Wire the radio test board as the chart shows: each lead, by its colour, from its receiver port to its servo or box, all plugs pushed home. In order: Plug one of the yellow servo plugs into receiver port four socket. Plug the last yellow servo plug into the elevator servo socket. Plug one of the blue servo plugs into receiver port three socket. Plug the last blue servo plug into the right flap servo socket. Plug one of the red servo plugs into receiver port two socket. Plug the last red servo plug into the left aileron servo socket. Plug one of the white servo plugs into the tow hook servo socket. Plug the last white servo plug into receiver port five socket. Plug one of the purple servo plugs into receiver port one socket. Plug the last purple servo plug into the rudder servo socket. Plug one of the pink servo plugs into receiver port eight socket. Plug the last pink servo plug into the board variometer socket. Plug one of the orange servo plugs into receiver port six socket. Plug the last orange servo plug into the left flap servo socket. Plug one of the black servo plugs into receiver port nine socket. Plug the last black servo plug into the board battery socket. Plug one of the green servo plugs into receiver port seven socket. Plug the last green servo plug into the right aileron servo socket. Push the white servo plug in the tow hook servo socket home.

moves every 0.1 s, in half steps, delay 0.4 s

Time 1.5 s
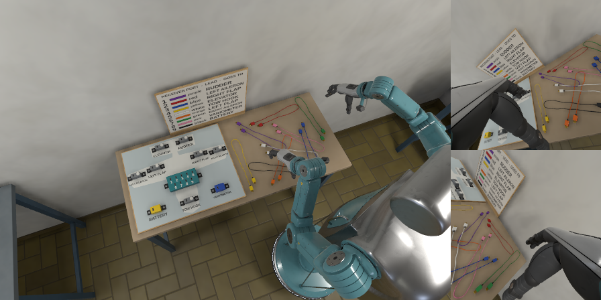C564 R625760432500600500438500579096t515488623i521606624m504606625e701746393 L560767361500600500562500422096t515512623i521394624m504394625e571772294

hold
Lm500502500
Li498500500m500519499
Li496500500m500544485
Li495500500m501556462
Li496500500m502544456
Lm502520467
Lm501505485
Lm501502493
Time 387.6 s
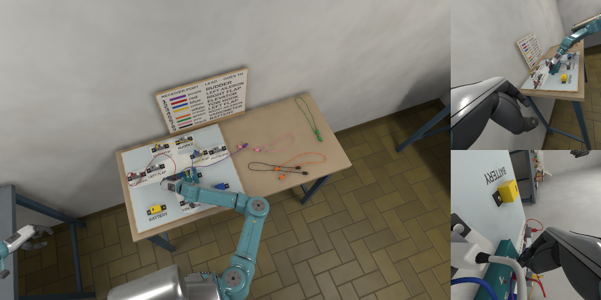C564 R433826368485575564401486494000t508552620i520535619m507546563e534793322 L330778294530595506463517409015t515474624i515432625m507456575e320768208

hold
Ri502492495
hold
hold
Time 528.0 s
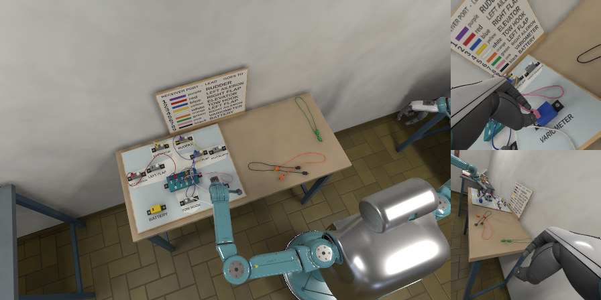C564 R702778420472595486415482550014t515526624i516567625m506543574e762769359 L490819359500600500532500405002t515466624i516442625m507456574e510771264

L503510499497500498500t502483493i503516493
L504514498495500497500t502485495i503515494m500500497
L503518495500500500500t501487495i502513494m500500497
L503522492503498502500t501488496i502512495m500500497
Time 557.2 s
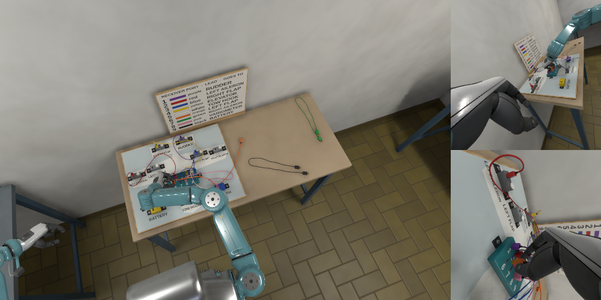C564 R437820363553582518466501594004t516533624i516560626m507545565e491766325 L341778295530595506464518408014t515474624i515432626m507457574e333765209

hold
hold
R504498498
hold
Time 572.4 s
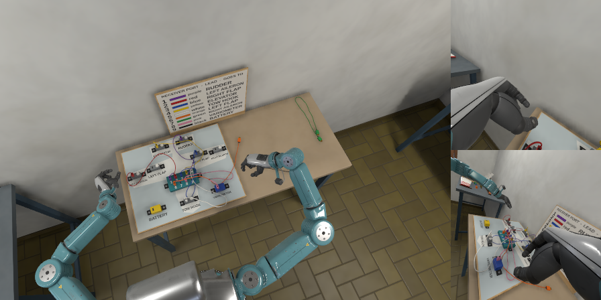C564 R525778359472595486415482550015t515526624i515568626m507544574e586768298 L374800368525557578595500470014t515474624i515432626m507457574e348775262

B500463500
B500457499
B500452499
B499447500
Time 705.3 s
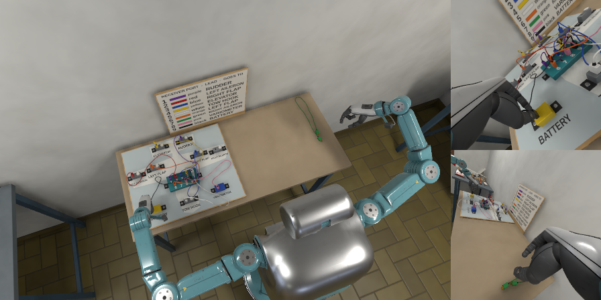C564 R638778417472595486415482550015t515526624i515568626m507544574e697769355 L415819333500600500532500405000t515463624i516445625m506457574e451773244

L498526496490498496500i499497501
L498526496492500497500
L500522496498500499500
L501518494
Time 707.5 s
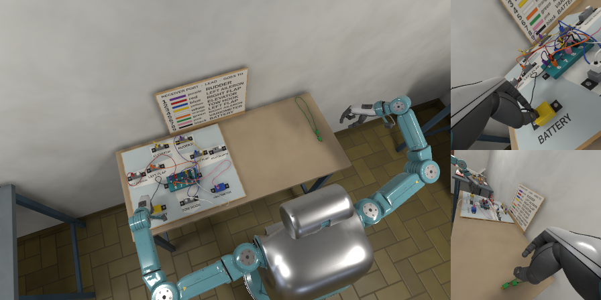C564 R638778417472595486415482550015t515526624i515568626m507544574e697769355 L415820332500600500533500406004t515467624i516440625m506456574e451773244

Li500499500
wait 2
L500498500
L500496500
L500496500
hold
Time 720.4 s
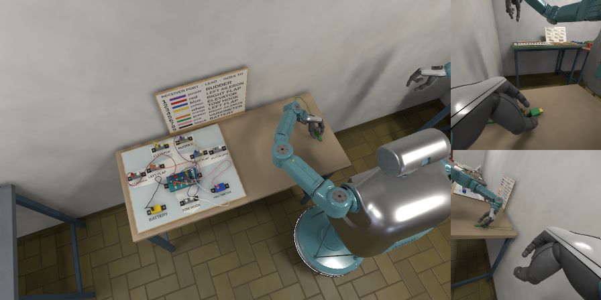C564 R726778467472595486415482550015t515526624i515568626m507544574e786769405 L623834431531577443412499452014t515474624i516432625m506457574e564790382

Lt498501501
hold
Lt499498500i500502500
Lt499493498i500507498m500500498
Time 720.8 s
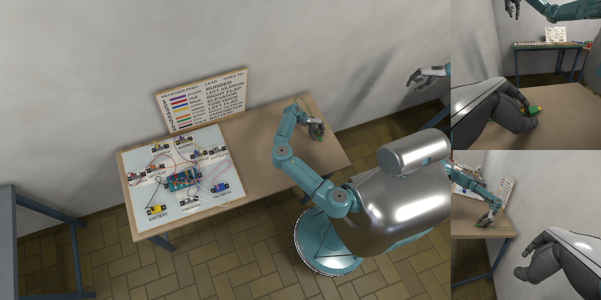C564 R726778467472595486415482550015t515526624i515568626m507544574e786769405 L624835431531576444412500452014t516474624i516433625m506457574e564790382

L500510496t499488497i501512497m500500497
L501510494i501512497m500500497
Lt499492498m500500497
Lt499493498i501506498m500500497
Li501507498m500500497
Lt499492498m500500497
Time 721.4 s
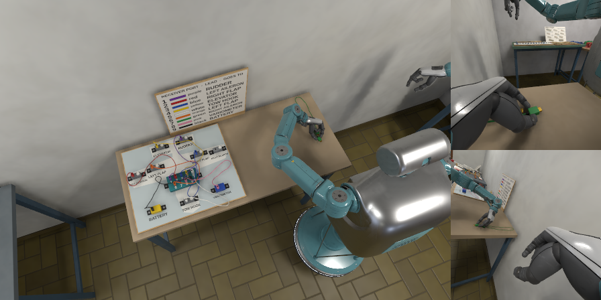C564 R726778467472595486415482550015t515526624i515568626m507544574e786769405 L624836431531576443412500452004t517467623i516440623m507457571e564790382

hold
Lm500500497
hold
L499494497
L499476497i501508498m500499498
L496448502500498500500t500494499i501506499e488468500
L491428506500494500500t500498500i500503500m500499498
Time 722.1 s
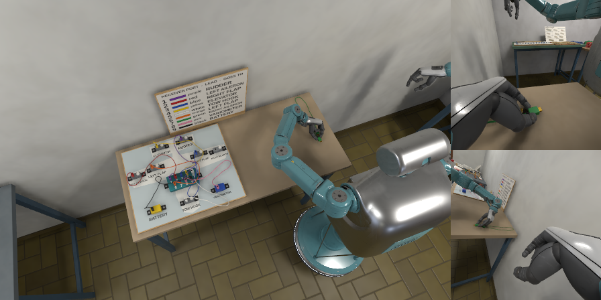C564 R726778467472595486415482550015t515526624i515568626m507544574e786769405 L624836430531576443412500452003t517466623i516440623m507456566e564790382

L484420511499484497500t500499500i500501500m500499500
L475422513499472494500m500500501
L470432514500464493500t500497499i500504499
L469446516500462493500
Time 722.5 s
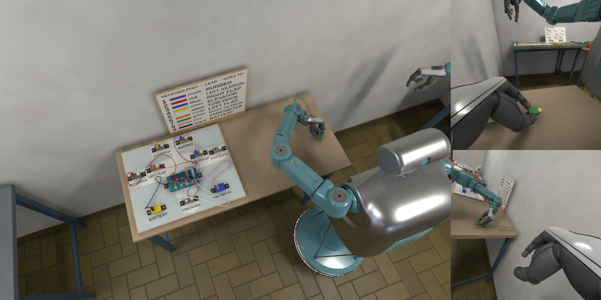C564 R726778467472595486415482550015t515526624i515568626m507544574e786769405 L624830430531576443413499451004t516466623i516440624m507456564e562787382

L469456519497462493500m500500501e465478462
L469464519497462493500e468480461
L471470517500462493500e469486459
L469474516500462493500
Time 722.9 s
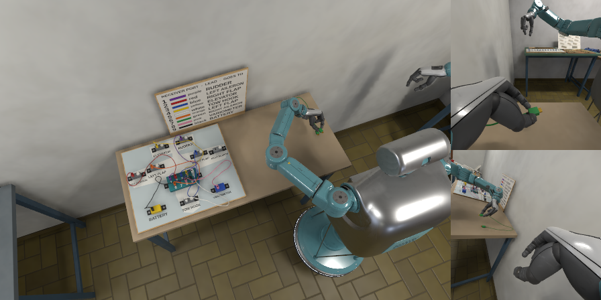C564 R726778467472595486415482550015t515526624i515568626m507544574e786769405 L618813434545575452425502433005t516467623i516439624m507455564e553780374

L468478518497462493500
L468480518499462494500
L469484519500462493500
L468486518500462493500
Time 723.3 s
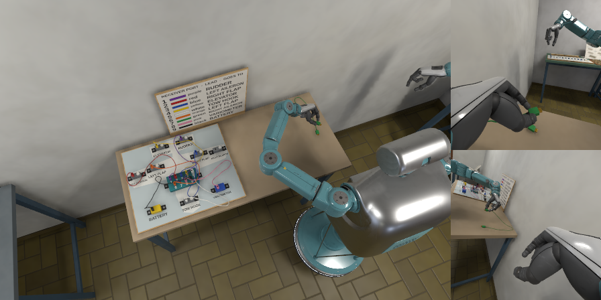C564 R726778467472595486415482550015t515526624i515568626m507544574e786769405 L613805438561572466447505415005t516467623i516439624m507455565e546776366

L468490518499462494500
L468490518499462494500
L468490520500462493500e487476471
L468494520500462493500
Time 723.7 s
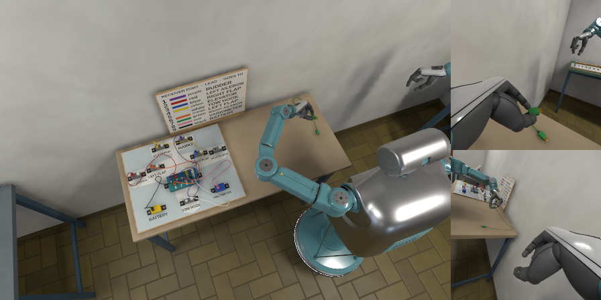C564 R726778467472595486415482550015t515526624i515568626m507544574e786769405 L606801443572568484474505404005t516467623i516439624m507455565e541774358

L467496519499462494500
L467498519499462494500
L466498521499462494500
L465500523499462494500
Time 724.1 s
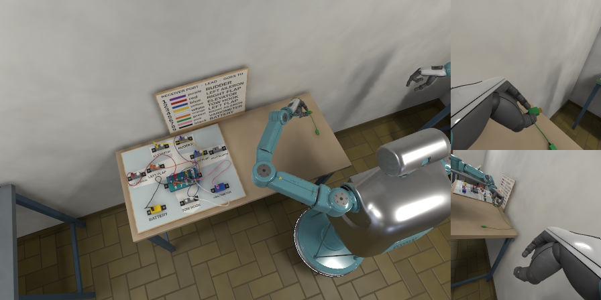C564 R726778467472595486415482550015t515526624i515568626m507544574e786769405 L600798448576564505502505400005t516467623i516439624m507455565e539770352

L464502524497462493500
L464506524498462492500
L460508527500462493500
L455512531499462494500
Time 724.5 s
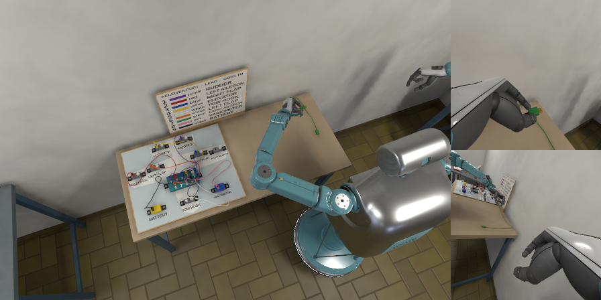C564 R726778467472595486415482550015t515526624i515568626m507544574e786769406 L592798453575561526530504405005t516467623i516439624m507455565e538763350

L464508524500470496500t501497499
L484504511
L496500502500496500500
Lt501497500
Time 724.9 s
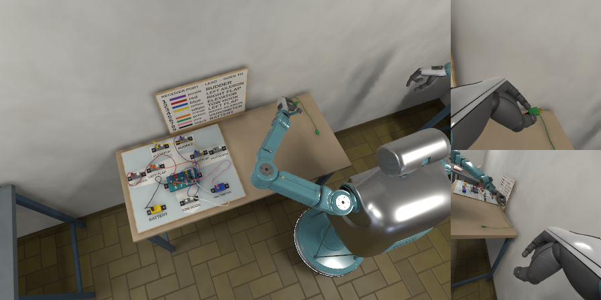C564 R726778467472595486415482550015t515526624i515568626m507544574e786769406 L585799459569558542552501414005t516467623i516439624m507455565e538762350

hold
hold
hold
hold
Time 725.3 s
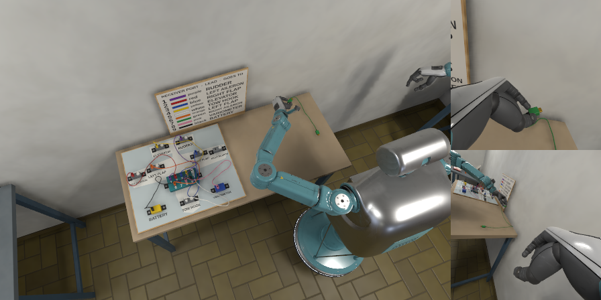C564 R726778467472595486415482550015t515526624i515568626m507544574e786769406 L580800462564557551563500422005t517467623i516439624m507455565e538766351

B500502500
B498509500
B496518500
B495527500
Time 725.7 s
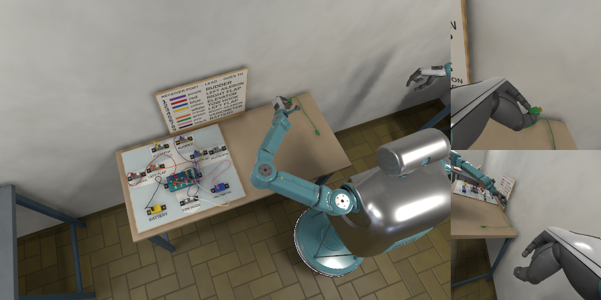C564 R726778467472595486415482550015t515526624i515568626m507544574e786769406 L580800462564557551563500422005t517467624i516440624m507455565e538766351

B494536500
B492545500
B490552500
B489557500
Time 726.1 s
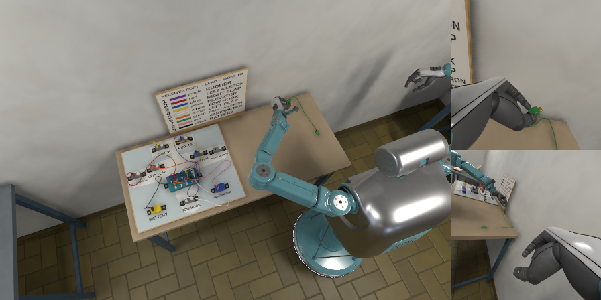C564 R722778464472595486415482550015t515526624i515568626m507544574e780769402 L576800460564557551563500422005t517467624i516440624m507455565e532766348

B489561501
B488564501
B488565500
B488565500
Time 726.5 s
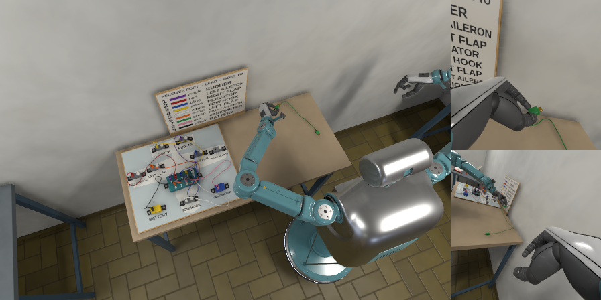C564 R706778455472595486415482550015t515526624i515568626m507544574e766769394 L560800451564557551563500422005t517467624i516440624m507455565e518766340

B488564500
B488561500
B489556500
B491550500
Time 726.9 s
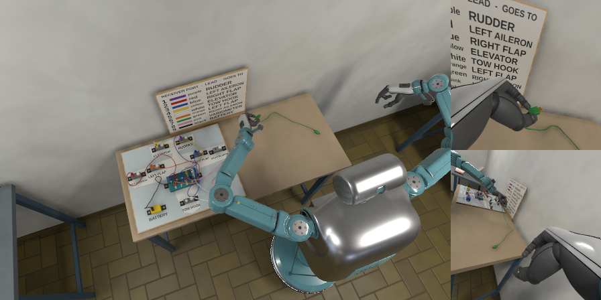C564 R677778439472595486415482550015t515526624i515568626m507544574e734769376 L532800434564557551563500422005t517467624i516440624m507455565e487766321

Lt499496499 B492544500
B493536500
B495527500
B497518500
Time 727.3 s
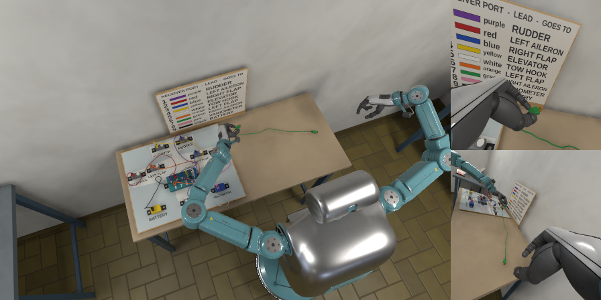C564 R654778426472595486415482550015t515526624i515568626m507544574e712769363 L508800421564557551563500422005t517467624i516440624m507455565e464766308

B498509500
hold
hold
hold
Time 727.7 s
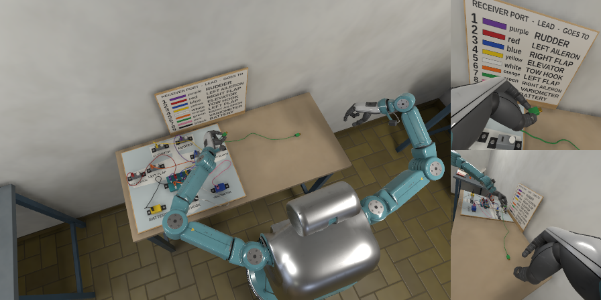C564 R641778418472595486415482550015t515526624i515568626m507544574e700769357 L495800413564557552563500422005t516467624i516439625m507455565e453766302

hold
hold
hold
L495540497
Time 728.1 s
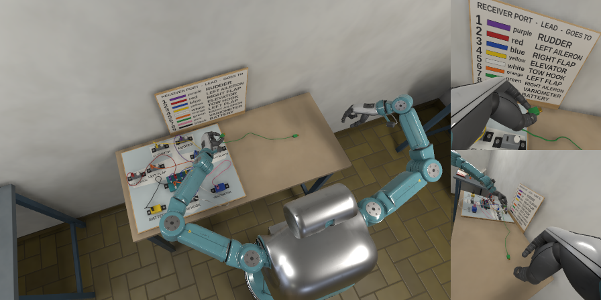C564 R640778418472595486415482550015t515526624i515568626m507544574e700769356 L494800413564557551563500422005t516467624i516439625m507455565e453766302

L489578495
L487586494t501496499i501505499
L490570496i501504499
L495554497
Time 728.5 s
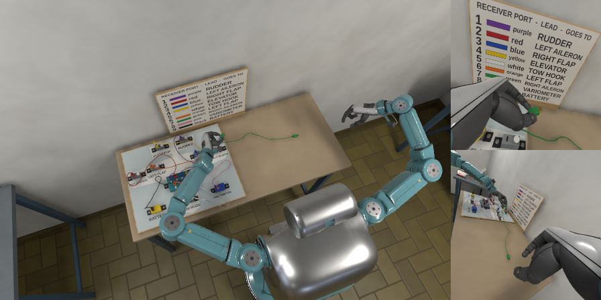C564 R640778418472595486415482550015t515526624i515568626m507544574e700769356 L494800413564557551563500422005t516467624i516439625m507455565e453766302

L498540499i500504499
L500522500
L501508498
hold
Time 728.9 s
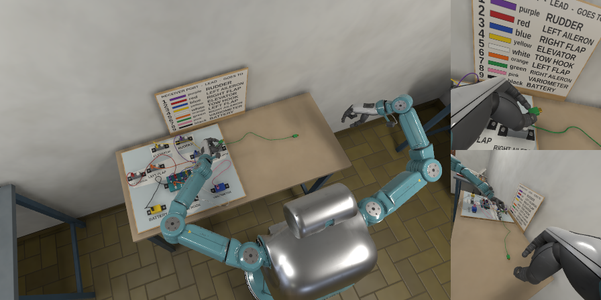C564 R640778418472595486415482550015t515526624i515568626m507544574e700769356 L492817412564557551563500422005t517467624i516440625m507455565e452777301

hold
hold
L500510500
L500518500
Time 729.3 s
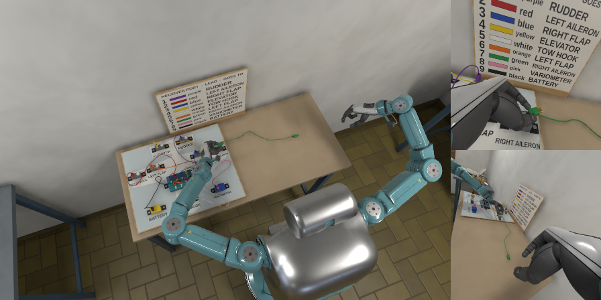C564 R640778418472595486415482550015t515526624i515568626m507544574e700769356 L492821412564557551563500422005t517467624i516440625m507455565e452779301

L501518503e502506504
L499514502e502504504
L500508500e500502500
hold
